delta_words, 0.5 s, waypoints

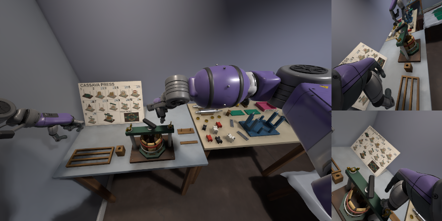R -24 355 363, -1 100 0, -40 0 92, 11, tips 15 29 124, 15 65 125, 6 44 74, -10 40 66. L -414 403 305, 0 100 0, -68 0 -73, 21, tips 17 -22 106, 17 -72 108, 6 -44 74, -10 -40 66. Base. Camera 605, 0 65 76, 100 0 0

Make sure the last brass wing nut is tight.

R left 132 up 3 near 11 cw 4 open 1t500500500i500500500m500500501r500500500 L up 1 tipaway 0i500500500m500500499r500500499 B501500500
